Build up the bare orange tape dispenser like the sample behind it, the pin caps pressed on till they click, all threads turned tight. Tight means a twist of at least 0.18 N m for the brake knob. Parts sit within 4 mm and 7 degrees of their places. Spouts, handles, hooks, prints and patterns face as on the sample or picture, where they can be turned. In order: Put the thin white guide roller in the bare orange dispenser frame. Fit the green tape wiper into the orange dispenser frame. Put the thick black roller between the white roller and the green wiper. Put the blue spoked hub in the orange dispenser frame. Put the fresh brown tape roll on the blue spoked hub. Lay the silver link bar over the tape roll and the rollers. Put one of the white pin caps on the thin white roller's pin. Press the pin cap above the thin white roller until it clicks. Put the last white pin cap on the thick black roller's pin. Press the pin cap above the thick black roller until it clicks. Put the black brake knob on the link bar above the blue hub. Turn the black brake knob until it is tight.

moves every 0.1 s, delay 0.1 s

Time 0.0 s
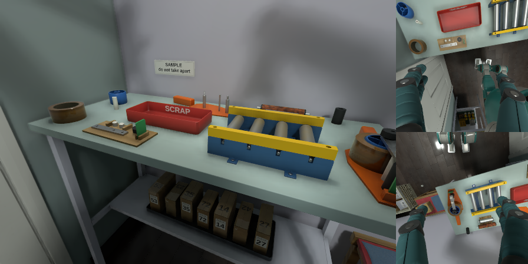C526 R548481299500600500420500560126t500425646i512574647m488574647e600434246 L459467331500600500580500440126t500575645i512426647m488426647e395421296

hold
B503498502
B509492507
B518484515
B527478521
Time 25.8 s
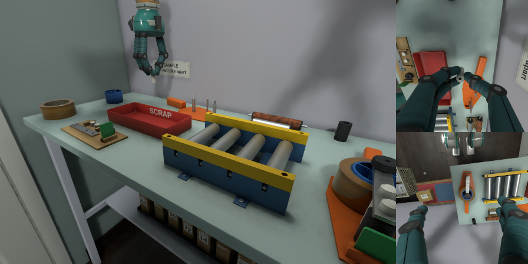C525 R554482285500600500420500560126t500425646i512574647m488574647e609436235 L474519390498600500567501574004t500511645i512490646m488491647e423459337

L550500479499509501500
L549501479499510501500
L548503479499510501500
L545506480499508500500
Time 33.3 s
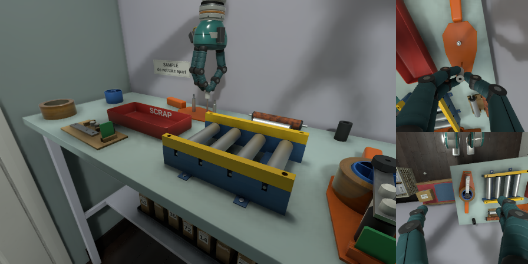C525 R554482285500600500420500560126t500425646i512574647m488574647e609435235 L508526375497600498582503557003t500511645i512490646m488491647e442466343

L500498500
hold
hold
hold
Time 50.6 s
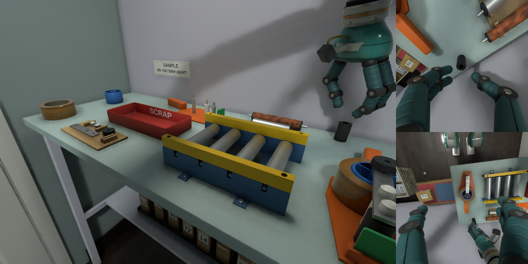C525 R554482285500600500420500560126t500425646i512574647m488574647e609436235 L578531341523597506475500597035t500526645i512475647m488474647e489474335

L500503500500500500500
hold
hold
hold
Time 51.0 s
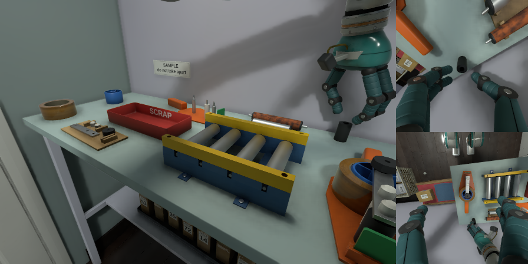C525 R554482285500600500420500560126t500425646i512574647m488574647e609436235 L578532341523597506475500597035t500526645i512475647m488474647e490474334

hold
L499510500501500500500t500496500i500505500m500505500
L498519501
L499520500t500496500
L500514500t500497499i500503499m500503499
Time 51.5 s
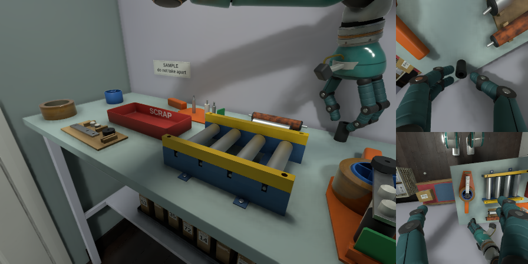C525 R554482285500600500420500560126t500425646i512574647m488574647e609436235 L578538341523597507475499597027t500523645i512479647m488479647e489477334

L500507500t500499500i500501500m500501500
L500502500
Lt500500501
Lt500497501i500504500m500504500
Lt500496500i500505500m500505500
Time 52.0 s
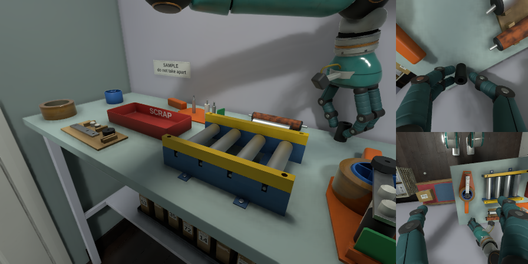C525 R554482285500600500420500560126t500425646i512574647m488574647e609436235 L578540341523597507475499597022t500520646i512481647m488481647e489478334

Lt500495500i500505500m500505500
Lt500495500i500505500m500505500
Lt500495500i500505500m500505500
Lt500501500i500506500m500501500
Lt500496498i500503498m500503498
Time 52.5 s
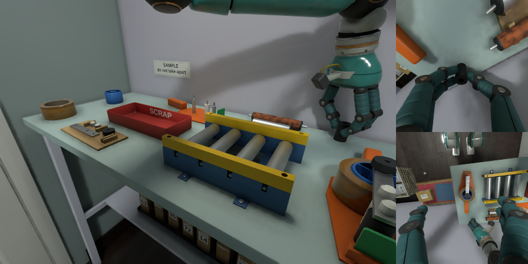C525 R554482285500600500420500560126t500425646i512574647m488574647e609436235 L578540341523597507475499597015t500517646i512486647m488485647e489478334

Lt500491496i500505497m500506497
hold
hold
L500489500
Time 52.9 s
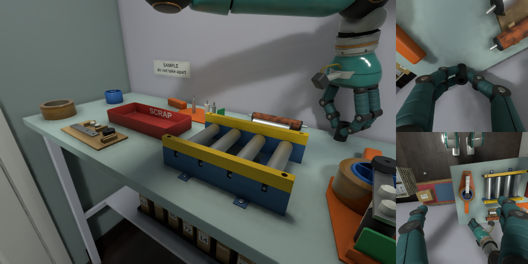C525 R554482285500600500420500560126t500425646i512574647m488574647e609436235 L578540341523597507475499597013t500516645i512486646m488485646e489478334

L500477500
L498463501500501500500i500506498
L492456503500504500500
L478461509500512501500t500492497m500506498
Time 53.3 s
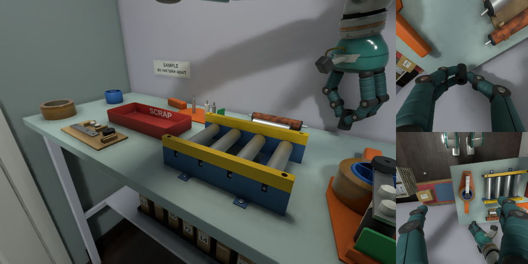C525 R553482284500600500421500561126t500425646i512574647m488574647e607436234 L576529340523597507477499597013t500516645i512486646m488485646e486472335

L464474515500520502500
L455488519500525502500t500491497i500507498
L452497520500527502500t500490497m500507498
L451500520500527502500t500490496i500508497
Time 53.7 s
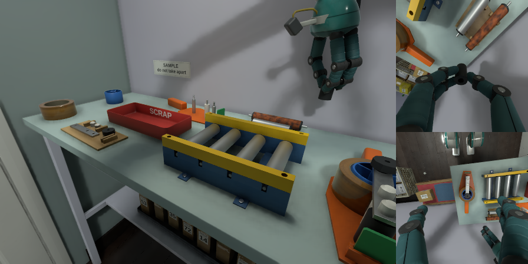C525 R554482285500600500420500560126t500425646i512574647m488574647e609436235 L561519348522598500507498600013t500516645i512486646m488485646e471468342

L451500520500527501500t500490496m500508497
L450501520499527501500
L450500520499528500500
L451500520499528499500
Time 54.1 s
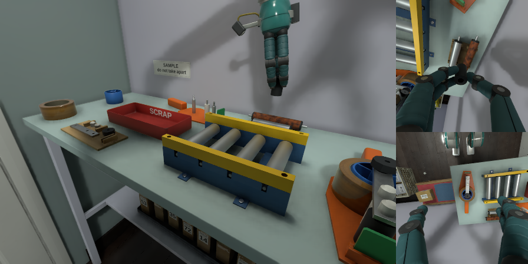C525 R554482285500600500420500560126t500425646i512574647m488574647e609436235 L538519356518598491546500589012t500515645i512486646m488485646e453467343

L452501520499527499500
L453503519499527499500
L456506518498525498500
L469512513499517498500
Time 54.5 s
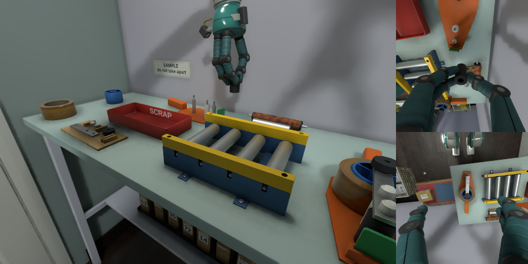C525 R554482285500600500420500560126t500425646i512574647m488574647e609436235 L515520366514597481580500560012t500515645i512486646m488485646e440467342

L484516507500509499500
L494513502500504500500
L499507501
hold
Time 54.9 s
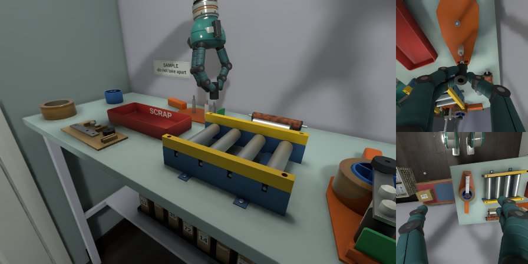C525 R554482285500600500420500560126t500425646i512574647m488574647e609436235 L511525368514597479585499553012t500515645i512486646m488485646e438469342

L500501500
hold
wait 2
L500500500500500501500
hold
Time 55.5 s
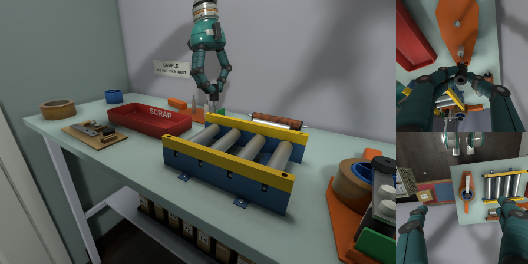C525 R554482285500600500420500560126t500425646i512574647m488574647e609436235 L511526368513597480585500553012t500515645i512486646m488485646e438469342

L501500500501500501500
L501500500501500501500
L501501500501500501500
L501501500501500501500e502496501
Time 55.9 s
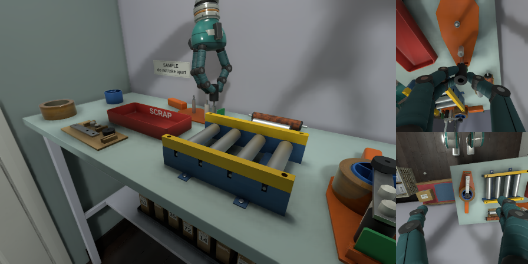C525 R554482285500600500420500560126t500425646i512574647m488574647e609436235 L511526368511597481585500553012t500515645i512486646m488485646e439469342

L501500500500500501500
L500500500500500502500
hold
L500501500501500501500
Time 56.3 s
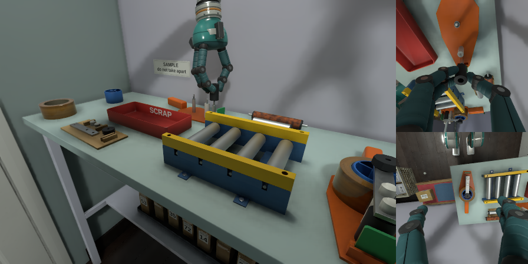C525 R554481285500600500420500560126t500425646i512574647m488574647e609435235 L511526368509598481585502553012t500515645i512486646m488485646e440467342

L500502500501500501500
L501503500
L501507500
L500510500
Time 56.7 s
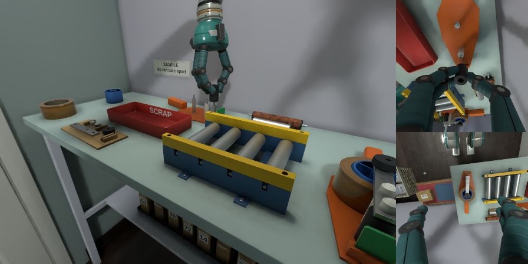C525 R554481285500600500420500560126t500425646i512574647m488574647e609435235 L511527368509598482585502553012t500515645i512486646m488485646e440468342

L499508500
L500505500
L500503500
hold
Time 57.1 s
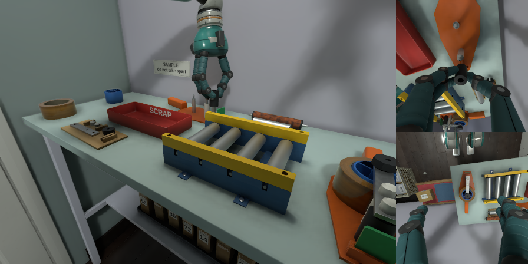C525 R554481285500600500420500560126t500425646i512574647m488574647e609435235 L511530368509598482585502553012t500515645i512486646m488485646e440469342

hold
hold
L500506500
L500513500
L500517500
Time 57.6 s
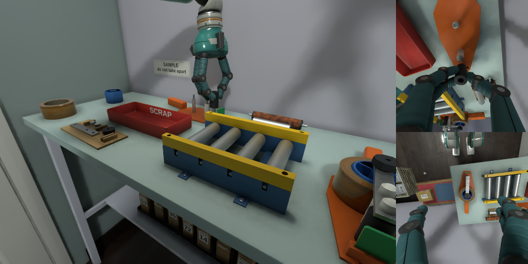C525 R554481285500600500420500560126t500425646i512574647m488574647e609435235 L511532368509598482585502553012t500515645i512486646m488485646e440471342

L500517500
L500514500
L500510500t500493497i500506498m500506498
L500505500t500498499i500502499m500502499
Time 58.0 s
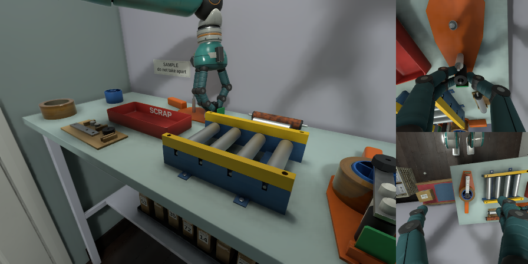C525 R554481285500600500420500560126t500425646i512574647m488574647e609435235 L511539368509598482585502553012t500515645i512486646m488485646e441473342

Lt500501500i500499500m500499500
Lt500502500i500498500m500498500
Lt500503500i500497500m500497500
Lt500504500i500496500m500496500
Li500496500m500496500
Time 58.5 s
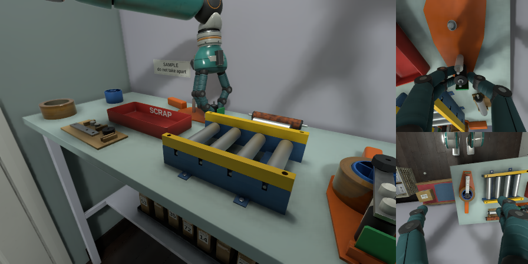C525 R554481285500600500420500560126t500425646i512574647m488574647e609435235 L511539368509598482585502553019t500519645i512483647m488482646e441473342

Li500496500
Lt500501500
Lt500501500
hold
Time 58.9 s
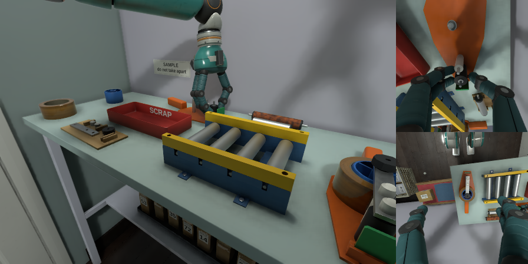C525 R554481285500600500420500560126t500425646i512574647m488574647e609435235 L511539368509598482585502553025t500522645i512479647m488479646e441473342

hold
L500489500
L499477501t500505500i500496500m500496500
L493467503501501501500t500513500i500487500m500487500
L485465507503501502500t500520500i500480500m500479500
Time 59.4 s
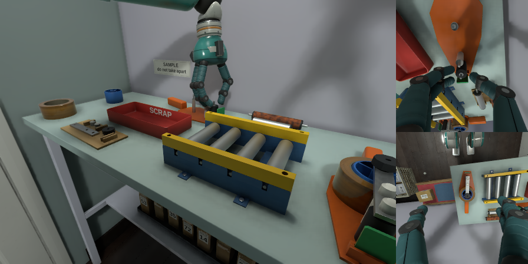C525 R554481285500600500420500560126t500425646i512574647m488574647e609435235 L510531368508598483585502552034t500526645i512475647m488476647e439469342

L472475515505501502500t500519500i500481500m500481500
L460489521507502503500t500512500
L455497524508502504500m500494500
L455499525508502504500
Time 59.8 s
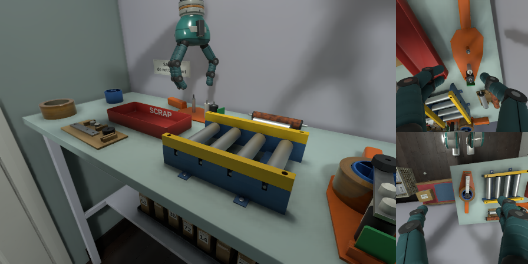C525 R554481285500600500420500560126t500425646i512574647m488574647e609435235 L492524379503600494587501550070t500544646i512457647m488457647e429464340

L455500525508502504500
L454500524508502504500
L454500524508502504500
L454500525508502504500
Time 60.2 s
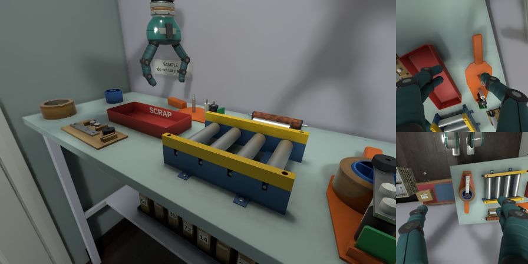C525 R554481285500600500420500560126t500425646i512574647m488574647e609435235 L474524388498600504588500548071t500544646i512457647m488457647e419460336

L455500525508502504500
L455500524508502505500
L454500524508502505500
L454500524508502504500e487490491
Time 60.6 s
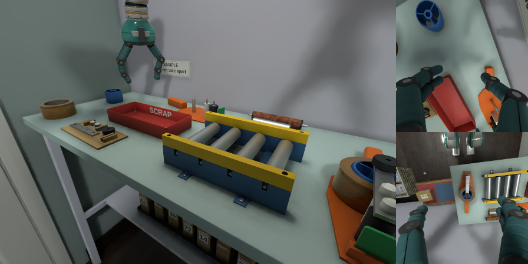C525 R554481285500600500420500560126t500425646i512574647m488574647e609435235 L451524401491598518590500544071t500544646i512457647m488457647e412457332

L454500524508501504500
L455501524508501504500
L457507523508502505500
L462512521507502504500
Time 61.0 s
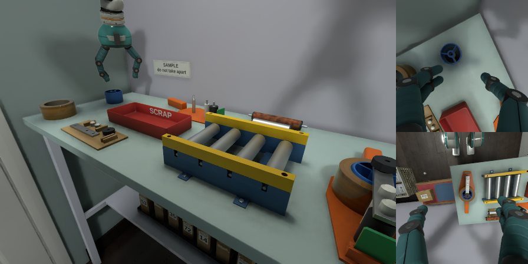C525 R554482285500600500420500560126t500425646i512574647m488574647e609436235 L431526412485595529591501542071t500544646i512457647m488457647e408455329

L475516514505501503500
L489518506
L497514502
L500507501
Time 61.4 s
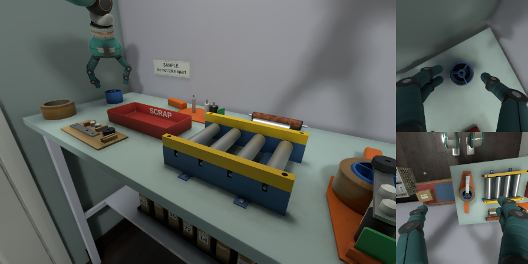C525 R554482285500600500420500560126t500425646i512574647m488574647e609436235 L426532414484593532591501542071t500544646i512457647m488457647e408457329

L500503500
hold
hold
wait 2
L501506500
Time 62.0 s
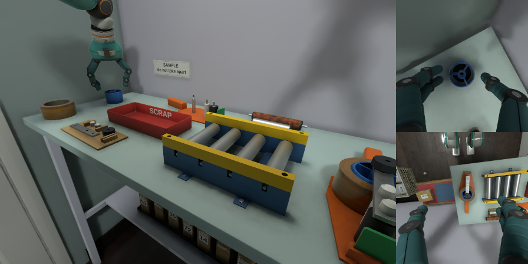C525 R554482285500600500420500560126t500425646i512574647m488574647e609436235 L426533414484593532591501542071t500544646i512457647m488457647e408458329

L501512500501500499500t500496500i500504500m500504500
L501516499t500497500i500502500m500502500
L500516499t500492500i500506500m500506500
L500513500t500498500i500501500m500501500
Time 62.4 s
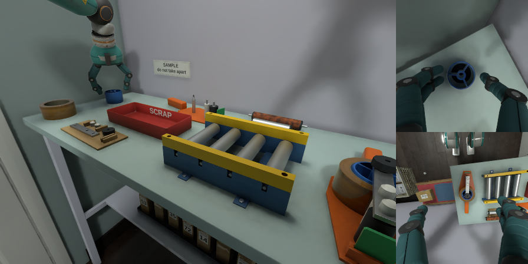C525 R554482285500600500420500560126t500425646i512574647m488574647e609436235 L427538414485593533591500542066t500542646i512459647m488459647e408460330

L500508501t500492499i500506499m500506499
Lt500501500i500501500m500501500
hold
Lt500496500i500504500m500504500
